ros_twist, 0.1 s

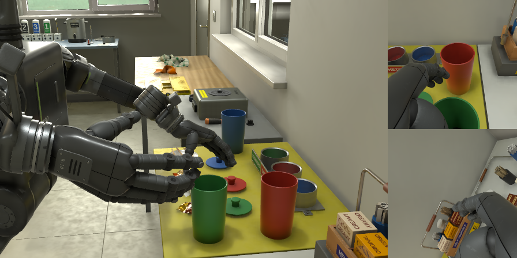R 384 -469 460, 64 76 -8, 70 -63 -34, 96, tips 15 -12 123, 21 106 124, 4 106 125, -13 107 122, -28 104 102. L 458 -4 203, 25 -47 -85, -88 -48 0, 96, tips 15 19 119, 21 -113 120, 4 -114 121, -13 -114 118, -28 -111 97. Base. Camera 433 -979 662, -2 94 -34, 100 1 0

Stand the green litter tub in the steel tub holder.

right_twist: {linear: {x: 0.000, y: 0.000, z: 0.000}, angular: {x: 0.00, y: 0.00, z: 0.00}}
right_gripper: {position: 0.096}
right_thumb: {thumb_x: 0.000, thumb_y: 0.000, thumb_z: 0.000}
right_index: {index_x: 0.000, index_y: 0.000, index_z: 0.000}
right_middle: {middle_x: 0.000, middle_y: 0.000, middle_z: 0.000}
right_ring: {ring_x: 0.000, ring_y: 0.000, ring_z: 0.000}
right_little: {little_x: 0.000, little_y: 0.000, little_z: 0.000}
left_twist: {linear: {x: -0.002, y: 0.004, z: -0.078}, angular: {x: 0.00, y: 0.00, z: 0.00}}
left_gripper: {position: 0.096}
left_thumb: {thumb_x: 0.000, thumb_y: 0.000, thumb_z: 0.000}
left_index: {index_x: 0.000, index_y: 0.000, index_z: 0.000}
left_middle: {middle_x: 0.000, middle_y: 0.000, middle_z: 0.000}
left_ring: {ring_x: 0.000, ring_y: 0.000, ring_z: 0.000}
left_little: {little_x: 0.000, little_y: 0.000, little_z: 0.000}
cmd_vel: {linear: {x: 0.000, y: 0.000}, angular: {z: 0.00}}
